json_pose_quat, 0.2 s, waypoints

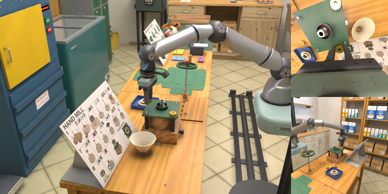R 651 278 203, 0 0 -100, 18 98 0, 27. Base. Camera 382 1473 851, 20 -87 -46, -98 -22 -2
{"arm": {"position": [0.651, 0.278, 0.203], "rotation": [0.001, -0.089, -0.996, -0.001], "gripper": 0.027}, "base": [0.000, 0.000, 0.000]}

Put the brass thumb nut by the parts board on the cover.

{"arm": {"position": [0.657, 0.296, 0.191], "rotation": [-0.002, 0.036, -0.999, -0.001], "gripper": 0.000}}
